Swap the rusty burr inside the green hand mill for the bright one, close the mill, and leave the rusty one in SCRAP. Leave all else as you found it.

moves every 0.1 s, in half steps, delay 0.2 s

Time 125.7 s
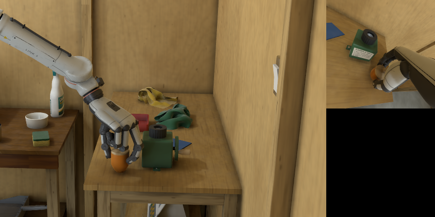C518 R472668650500600500593500463052t522529677i534603679m509604678r486557594l469555585e350555634

Rt504542487i498483495m499485494r500500496
Rt504540487i498480494m499482493r500500496l501501496
Rt504541487i498476494m500478493r500500496l501501496
Rr500500496
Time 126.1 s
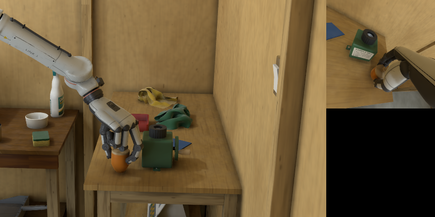C518 R472668650500600500593501463049t521533676i534603678m508603677r486557591l470556581e350555634

Ri497476494r500501496l500501497
Rt505542486r500501496l500501497
hold
R500494500r499501496l500501497
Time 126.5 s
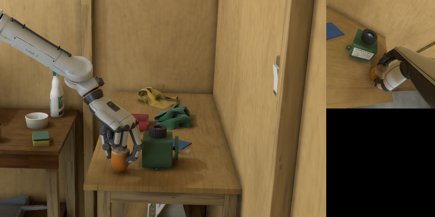C518 R472668650500600500593501463048t521533676i535602678m509602677r486557586l470557577e350555634

R500482500
R500464500
R502446500500496500500r500502498l500501498
R506432504500490500500
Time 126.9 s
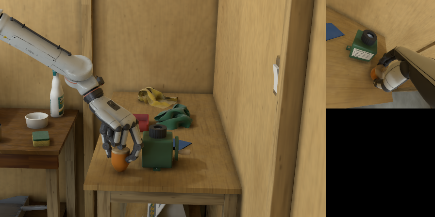C518 R472667650500600500593500463048t521533676i534602678m509602677r486558581l469559574e350555634

R511428509500488500500
R519430511500488500500r499502499
R527432516500486500500
R531436522500486500500
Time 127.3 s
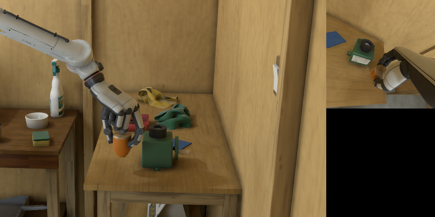C518 R473654652500600500595500469048t521533676i534602678m509602677r486560580l469560572e345555633

R536442527500484500500
R542446531500484500500
R548454533502484500500
R552460538502484500500
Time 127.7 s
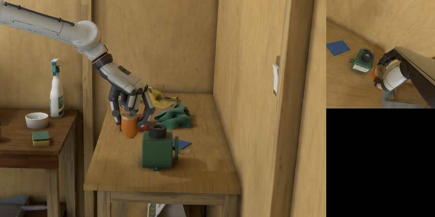C518 R480640656500600499598500480048t521533676i534602678m509602677r485561579l469560572e348555634

R556470538502486498500
R554480538500488498500
R544496531500492498500
R534508526502494498500
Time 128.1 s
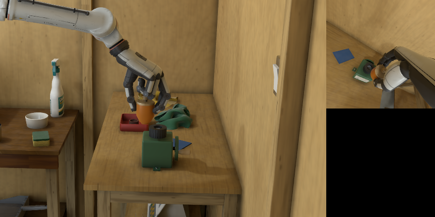C518 R490632663499600499600501490048t521533676i534602678m509602677r485561579l469560572e359556637

R521518515
R508522505502498498500
R500514500
Rt506542486
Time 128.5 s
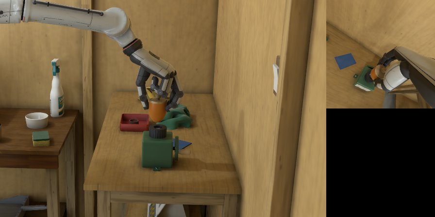C518 R500633670499600499600501497048t521533676i534602678m509602677r485561579l469560572e368559639

hold
hold
hold
R498504498
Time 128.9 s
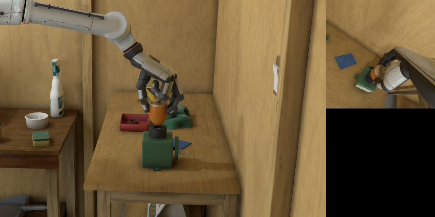C518 R501635670499600500600501497048t522533676i534602678m509602677r485561579l469560572e368559639

R498512498
R498514498
R498512498
R498508500
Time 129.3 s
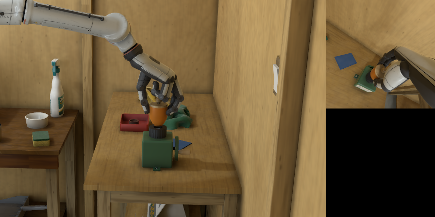C518 R501636670500600500600500497048t522532676i534602678m509602677r485561579l469560572e368559639

R498508500
hold
hold
R498510500
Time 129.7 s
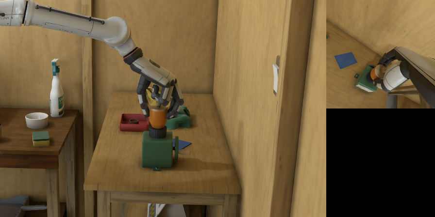C518 R501639670500600500600500497048t522532676i534602678m509602677r485561579l469560572e368559639

R498516500
R498522500
R498528500
R498534500t504542486i497478495m499480494
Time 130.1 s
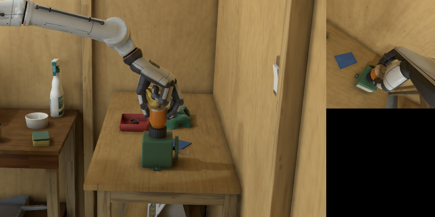C518 R501639670500600500600500497048t522532676i534602678m509602677r485561579l469560572e368559639

R498540498
hold
hold
R498522500
R498508500
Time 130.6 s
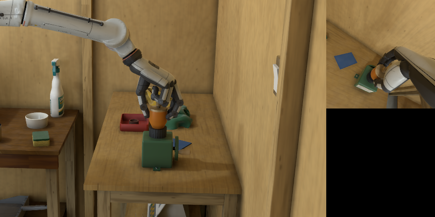C518 R501639670501600501600499497048t521532676i534602678m508602677r485561579l469560572e368559639

R498500500
R498492500
R498490500
hold
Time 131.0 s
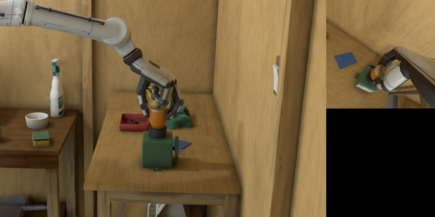C518 R501639670500600500600500497048t521532676i534602678m508602677r485561579l469560572e368559639

hold
R498492498t502522495i499489498m500490497
Rt500499500i500499500m500499500
Ri500501500m500501500
Rt500499500i500502500m500501500
Rt500499500i500502500m500502500
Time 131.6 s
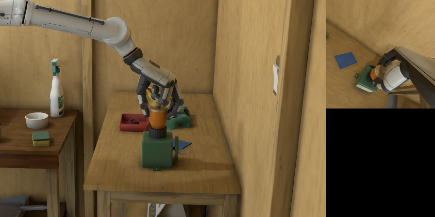C518 R501639670500600500600500497049t521532676i534602678m508602678r485561579l469560572e368559639

Rt500498500i500502500m500502500
Rt500492500i500507500m500508500r500498505l501498505
Rt500493500i500505500l500498504
Rt500496500m501503500r500497510l501497508
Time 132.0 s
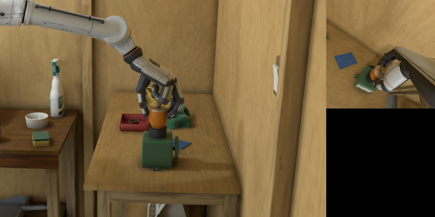C518 R501638670500600500600500497055t521529677i534605678m508605678r485561579l469560572e368559639

Rl500499505
R498490500t500496500i499505500m500503500r500500505l500501504
R498476500t500493500i499507500m500507500r500500503l501500502
R498454498r500500503l501500502
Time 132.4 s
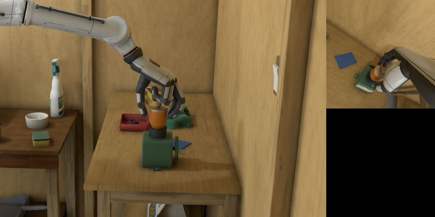C518 R501638670500600500600500497066t521523676i534610678m509611678r486558589l469557580e368559639

R498432498
R496424498r500499502l500499502
R492426497
R480434495r500500501
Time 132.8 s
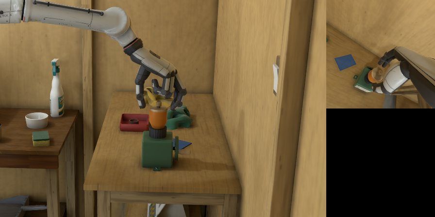C518 R501629670500600500600500497079t521516676i533617678m509617678r486558592l469557582e367559639

R463442489l501499501
R455454487
R461470489
R474486492
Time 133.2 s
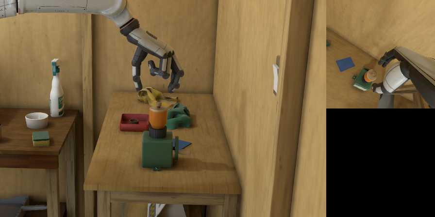C518 R497615669500600500600500497080t521515676i533617678m509617678r486557594l469556584e363557638

hold
hold
hold
hold
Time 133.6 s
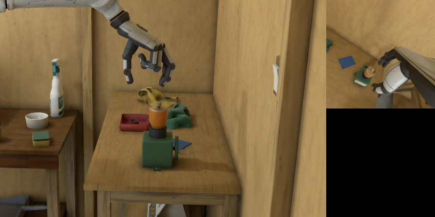C518 R491610668500600500600500497080t521515676i533617678m509617678r486557594l470555584e358556637

hold
hold
hold
hold
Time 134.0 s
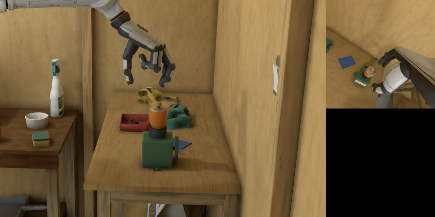C518 R491611668500600500600500497080t521515676i533617678m509617678r486557594l470555584e358556637

hold
hold
hold
hold
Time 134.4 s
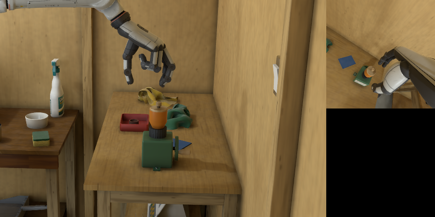C518 R491611668500600500600500497080t521515676i533617678m509617678r486557594l470555584e358556637

hold
hold
hold
hold
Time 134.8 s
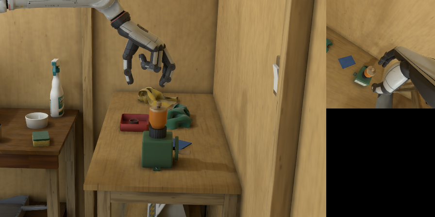C518 R491611668500600500600500497080t521515676i533617678m509617678r486557594l470555584e358556637

done
